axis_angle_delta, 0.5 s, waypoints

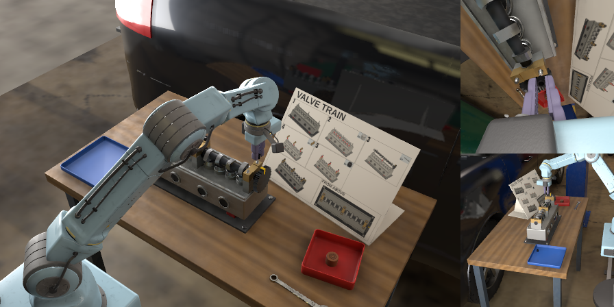R 617 -165 210, 0 -1 -100, 98 -18 0, 12. Base. Camera -224 -666 1030, 63 44 -64, 57 -82 0

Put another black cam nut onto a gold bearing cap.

position: 0.0 0.0 -1.6; gripper: 0.0
base: 0.0 0.0 0.0
